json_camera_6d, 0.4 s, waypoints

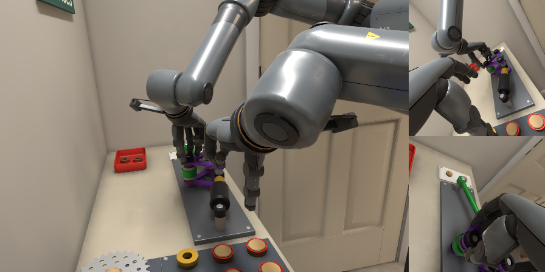R -42 48 793, 6 95 32, 38 -31 87, 43, tips 17 17 123, 26 76 124, 6 78 125, -13 40 66. L 45 61 484, -7 80 59, 37 57 -73, 96, tips 17 13 122, 29 -106 123, 6 -108 124, -13 -40 67. Base. Camera 395, -5 -95 -31
{"right": {"position": [-0.042, 0.048, 0.793], "rotation": [-0.922, -0.073, 0.380, 0.383, -0.313, 0.869], "gripper": 0.043, "thumb": [0.017, 0.017, 0.123], "index": [0.026, 0.076, 0.124], "middle": [0.006, 0.078, 0.125], "ring": [-0.013, 0.040, 0.066]}, "left": {"position": [0.045, 0.061, 0.484], "rotation": [0.927, -0.167, 0.337, 0.369, 0.573, -0.732], "gripper": 0.096, "thumb": [0.017, 0.013, 0.122], "index": [0.029, -0.106, 0.123], "middle": [0.006, -0.108, 0.124], "ring": [-0.013, -0.040, 0.067]}, "base": [0.000, 0.000, 0.000]}

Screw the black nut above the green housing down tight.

{"right": {"position": [-0.043, 0.050, 0.793], "rotation": [-0.974, 0.118, -0.191, -0.218, -0.293, 0.931], "gripper": 0.041, "thumb": [0.016, 0.018, 0.123], "index": [0.027, 0.075, 0.125], "middle": [0.006, 0.075, 0.125], "ring": [-0.013, 0.040, 0.066]}, "left": {"position": [0.045, 0.061, 0.484], "rotation": [0.927, -0.168, 0.337, 0.370, 0.573, -0.732], "gripper": 0.096, "thumb": [0.017, 0.013, 0.122], "index": [0.029, -0.106, 0.124], "middle": [0.006, -0.107, 0.124], "ring": [-0.013, -0.040, 0.066]}, "base": [0.000, 0.000, 0.001]}
